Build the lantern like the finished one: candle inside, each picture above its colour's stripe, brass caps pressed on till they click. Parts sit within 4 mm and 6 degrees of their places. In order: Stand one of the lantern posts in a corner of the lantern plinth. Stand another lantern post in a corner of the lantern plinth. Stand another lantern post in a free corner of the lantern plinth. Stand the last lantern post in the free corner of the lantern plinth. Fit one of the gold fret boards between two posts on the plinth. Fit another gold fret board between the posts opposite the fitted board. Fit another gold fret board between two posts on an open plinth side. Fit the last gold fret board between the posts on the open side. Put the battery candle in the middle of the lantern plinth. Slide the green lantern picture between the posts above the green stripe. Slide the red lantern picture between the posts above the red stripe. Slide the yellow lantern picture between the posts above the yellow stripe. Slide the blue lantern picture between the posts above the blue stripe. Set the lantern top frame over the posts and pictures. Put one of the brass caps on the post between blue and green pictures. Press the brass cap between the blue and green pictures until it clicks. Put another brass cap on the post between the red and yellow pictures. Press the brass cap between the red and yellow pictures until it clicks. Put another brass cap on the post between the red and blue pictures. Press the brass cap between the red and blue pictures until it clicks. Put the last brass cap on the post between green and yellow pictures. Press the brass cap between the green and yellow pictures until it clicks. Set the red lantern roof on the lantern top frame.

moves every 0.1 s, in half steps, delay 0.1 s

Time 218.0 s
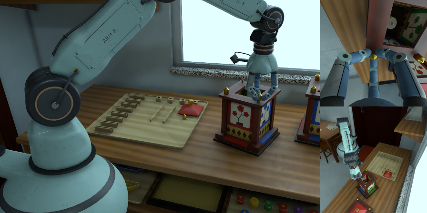C527 R575612477500600502589499545011t500485646i511506646m488507646e500515445

R500506500i486494493m512492493
R500506500
hold
hold
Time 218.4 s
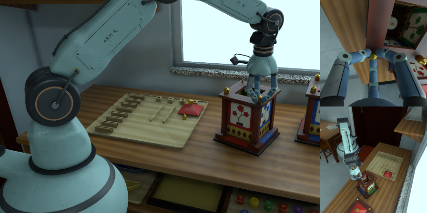C527 R575613477500600502589499545011t500485646i511507646m488506646e500516446

hold
Rt500507497i490495495m510494495
Rt500502499i497498498m504498498
Rt500499500i501500500m499501500
R500502500t500497500i503502500m497502500
Rt500495500i504503500m496502500
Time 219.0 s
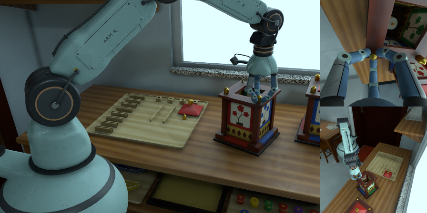C527 R575613477500600502589499545014t500484646i512507647m487507647e500516446

Rt500494500i506504500m494504500
Rt500497500i505503500m496503500
hold
R500498500i501500500
